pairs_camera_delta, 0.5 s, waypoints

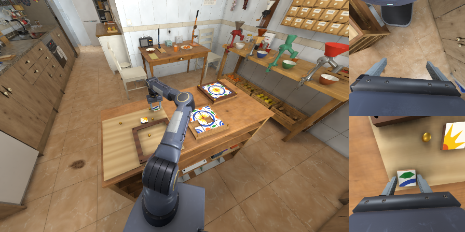R -147 -68 932, 0 69 73, -94 24 -23, 56. L -462 362 131, 0 68 73, -20 72 -67, 110. Base. Head -79 47. Camera 666, 0 -68 -73

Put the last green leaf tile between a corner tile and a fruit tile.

R: position x=+1 y=+0 z=+0 rotation rx=+0.1 ry=+0.1 rz=+0.0 grip=-17 | L: position x=+0 y=+0 z=+0 rotation rx=+0.1 ry=+0.0 rz=+0.0 | base forward=+0 left=+0 turn_left=+0.0
